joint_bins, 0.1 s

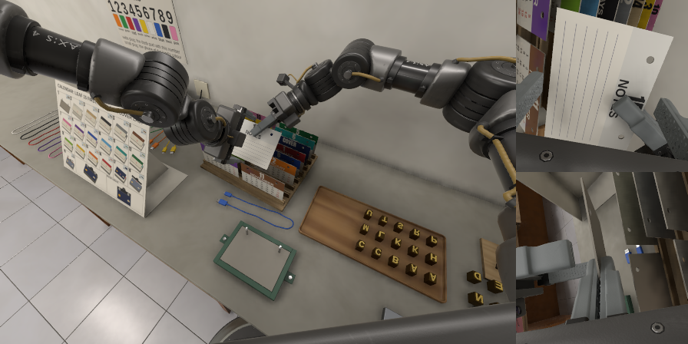R joints 93 32 -94 85 -42 36 -57, 588 -55 210, -10 80 -59, 57 -44 -70, 1. L joints 118 11 -120 115 -36 -26 61, 566 -17 208, 57 -44 -70, 55 -43 72, 110. Torso joints 743. Base. Head -6 50. Camera 127 -9 585, 64 -7 -76, -11 -99 0

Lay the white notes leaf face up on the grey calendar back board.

128 128 128 129 128 128 128 0 127 127 128 126 129 128 126 255 128 128 128 128 128 128
